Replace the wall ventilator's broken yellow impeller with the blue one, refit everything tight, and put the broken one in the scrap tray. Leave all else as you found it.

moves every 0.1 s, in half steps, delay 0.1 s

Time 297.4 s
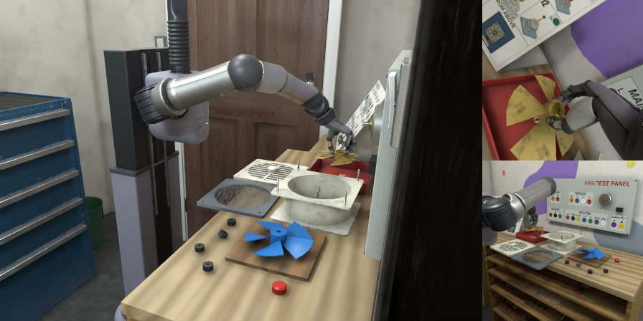C519 R574593539504600500600496498031t514517604i520560605m506561605r491536547e497526491

hold
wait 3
Rt501520495
hold
hold
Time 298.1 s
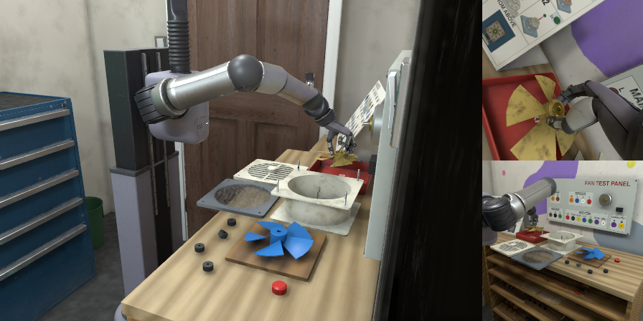C519 R574593539504600500600496498031t514517604i520560605m506561605r491536547e497526490

hold
R515492500
R529488500
R527492499
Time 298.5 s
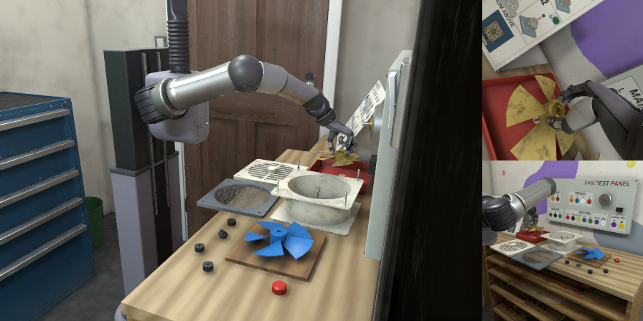C519 R577592539504600500600496498031t514517604i520560605m506560605r491536547e497527491

R514500502
R504502501
hold
hold
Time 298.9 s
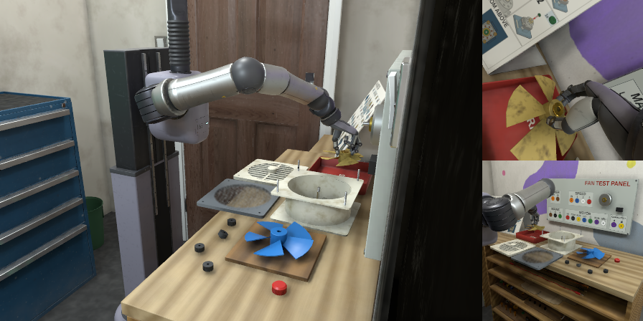C519 R579592539504600500600496498031t514517604i520560605m506560605r491536547e498528493

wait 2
R496522501
R494544500
R496562501e510532501
R498562499
